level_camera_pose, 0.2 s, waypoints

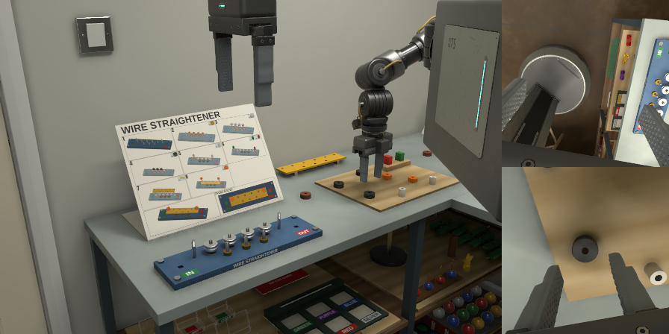R 330 480 1257, 0 100 0, 83 0 56, 46. L -14 112 630, 0 100 1, -43 0 90, 110. Base. Camera 554, -1 33 94, 100 3 0
R583620564500600500583500556046 L497528408500600501457500590110 B500500500

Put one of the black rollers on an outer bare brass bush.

hold
